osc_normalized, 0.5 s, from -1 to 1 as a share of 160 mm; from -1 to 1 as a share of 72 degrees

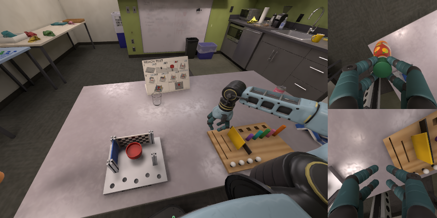R 343 -436 937, 1 1 -100, -66 -75 -1, 15, tips 19 -16 131, 19 16 131, -19 16 131, -19 -16 131. L 491 470 1146, 0 0 -100, 74 -67 0, 16, tips 19 16 130, 19 -16 130, -19 -13 130, -19 12 130. Base. Camera 127 -35 1425, 64 -31 -71, -43 -90 0

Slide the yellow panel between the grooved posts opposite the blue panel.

[-0.275, -0.633, -0.142, 0.000, 0.001, 0.246, 0.72, 0.000, 0.000, 0.000, 0.000, 0.000, 0.000, 0.000, 0.000, 0.000, 0.000, 0.000, 0.000, 0.000, 0.000, 0.000, 0.000, 0.000, 0.000, 0.99, 0.000, 0.000, 0.000, 0.000, 0.000, 0.000, 0.000, 0.000, 0.000, 0.000, 0.000, 0.000, 0.000, 0.000, 0.000]
